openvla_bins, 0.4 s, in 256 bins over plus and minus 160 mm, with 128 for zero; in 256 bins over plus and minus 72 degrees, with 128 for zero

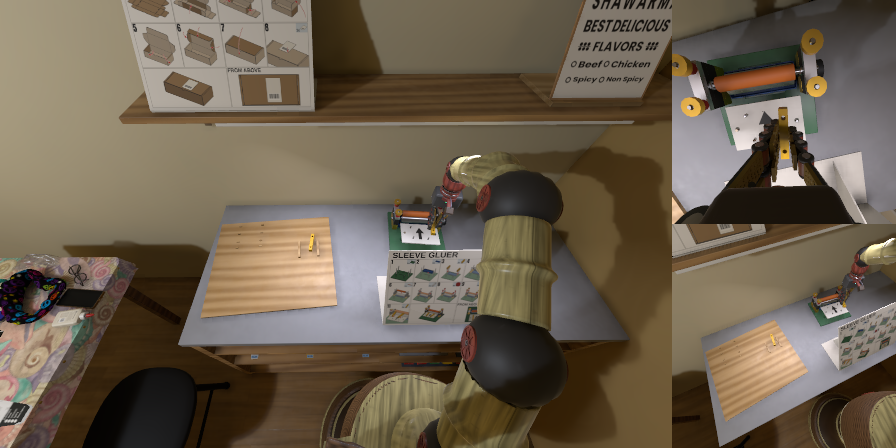R 394 -3 1003, 1 61 79, 98 15 -12, 13. Base. Camera 932, 0 -61 -79

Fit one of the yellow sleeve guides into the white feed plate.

128 135 137 128 128 128 0 128 128 128
